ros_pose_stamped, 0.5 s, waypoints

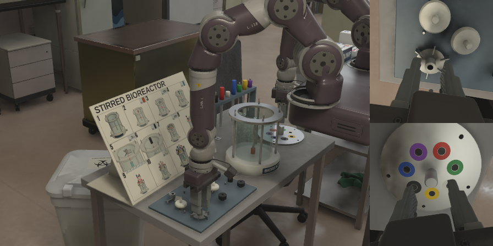R 389 -284 80, 0 0 -100, 30 -95 0, 45. L 281 361 43, 0 0 -100, 2 -100 0, 29. Base. Camera -407 1241 782, 59 -70 -40, -76 -65 0
right_pose: {position: {x: 0.3886, y: -0.2837, z: 0.0800}, orientation: {x: 0.988, y: 0.154, z: -0.002, w: 0.000}}
right_gripper: {position: 0.0446}
left_pose: {position: {x: 0.2806, y: 0.3607, z: 0.0431}, orientation: {x: -1.000, y: -0.011, z: -0.001, w: 0.000}}
left_gripper: {position: 0.0294}
base: {forward: 0.0000, left: 0.0000, turn_left: 0.000}

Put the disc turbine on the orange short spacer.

right_pose: {position: {x: 0.3891, y: -0.2840, z: 0.0797}, orientation: {x: 0.988, y: 0.154, z: -0.002, w: 0.000}}
left_pose: {position: {x: 0.2807, y: 0.3615, z: 0.0319}, orientation: {x: -1.000, y: -0.011, z: -0.002, w: 0.001}}
base: {forward: 0.0002, left: -0.0003, turn_left: 0.000}
